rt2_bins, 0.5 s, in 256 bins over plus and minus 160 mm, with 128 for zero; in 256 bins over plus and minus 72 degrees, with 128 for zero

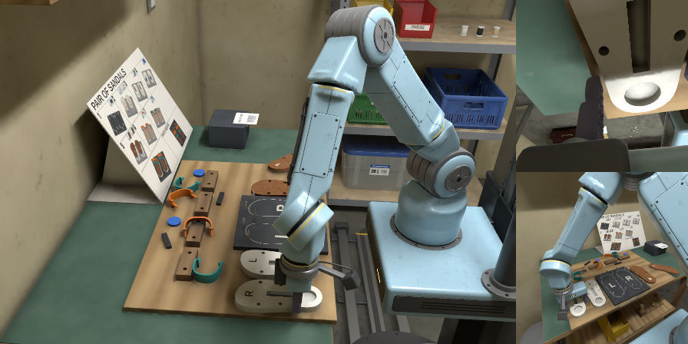R 373 321 36, 0 0 -100, -1 -100 0, 67. Camera 412 987 718, 5 -86 -52, -100 -6 2

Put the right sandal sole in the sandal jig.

0 128 127 122 128 128 128 21
